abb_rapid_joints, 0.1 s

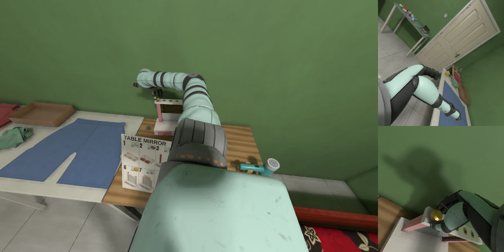R joints 12 87 -19 68 80 -91 117, 332 -752 253, -1 0 -100, -17 -99 0, 27, tips 12 19 104, 18 59 105, 3 60 105. L joints -1 24 -17 141 27 -56 131, 406 108 363, 48 -88 1, -84 -46 29, 81, tips 13 10 103, 18 -89 104, 3 -89 105. Torso joints 327. Base. Head -80 45. Camera 30 -83 719, 9 -70 -71, -98 -17 5
T_ROB_R: MoveAbsJ [12.0,86.6,-19.0,67.6,80.3,-91.4,116.5], vmax, fine, tool0;
T_ROB_R: g_MoveTo 27.4;
T_ROB_R: Set_thumb [11.9,19.4,104.4];
T_ROB_R: Set_index [18.4,58.8,105.0];
T_ROB_R: Set_middle [3.0,60.0,105.4];
T_ROB_L: MoveAbsJ [-0.7,23.6,-17.1,141.4,26.8,-56.1,131.4], vmax, fine, tool0;
T_ROB_L: g_MoveTo 80.6;
T_ROB_L: Set_thumb [12.7,10.3,103.3];
T_ROB_L: Set_index [17.8,-89.0,104.3];
T_ROB_L: Set_middle [3.4,-89.5,105.3];
Set_torso [326.8];
Set_base [0.0,0.0,0.0];
Set_head [-80.0,44.5];

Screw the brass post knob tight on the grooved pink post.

T_ROB_R: MoveAbsJ [-4.8,92.9,-11.5,73.4,79.7,-65.4,88.8], vmax, fine, tool0;
T_ROB_R: g_MoveTo 27.5;
T_ROB_R: Set_index [18.4,58.9,105.0];
T_ROB_R: Set_middle [3.0,60.6,105.4];
T_ROB_L: MoveAbsJ [-0.6,23.5,-17.1,141.3,26.8,-56.2,131.5], vmax, fine, tool0;
Set_base [-0.2,0.1,0.0];
Set_head [-79.9,44.5];
